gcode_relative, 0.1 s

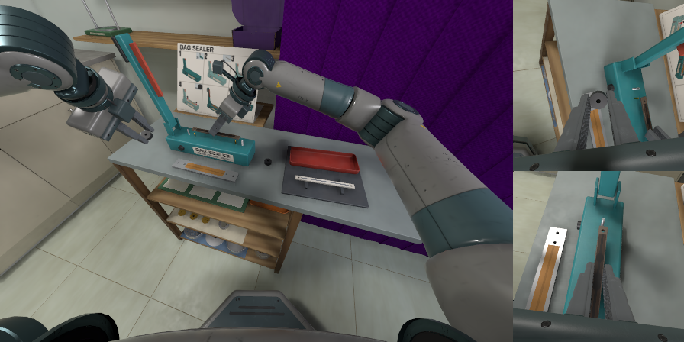R 645 155 106, 18 59 -79, 96 -28 0, 15. L 528 317 169, 52 9 -85, 83 -31 47, 26. Base. Camera 135 3 449, 68 1 -74, 1 -100 0

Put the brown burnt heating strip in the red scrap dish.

T1 G91 G1 X-1.6 Y-16.3 Z1.3 A0.0 B0.0 C0.0 S0.0
T2 G91 G1 X0.0 Y0.0 Z0.0 A0.0 B0.0 C0.0 S0.0
